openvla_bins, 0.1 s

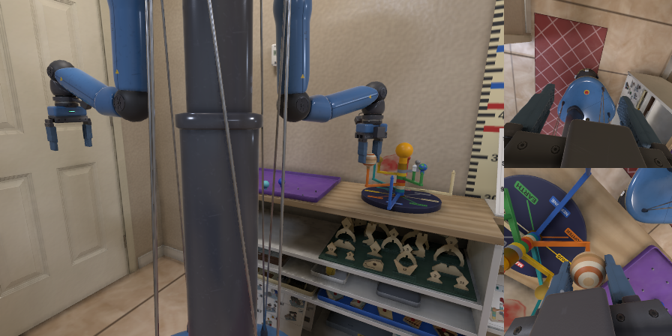R 409 -31 972, 1 98 21, -94 8 -33, 48. L -588 -76 906, -2 97 23, 52 -18 83, 94. Base. Camera 339, -1 -98 -21

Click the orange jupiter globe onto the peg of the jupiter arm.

128 128 128 128 128 128 104 128 128 128 128 128 128 255 128 128 128
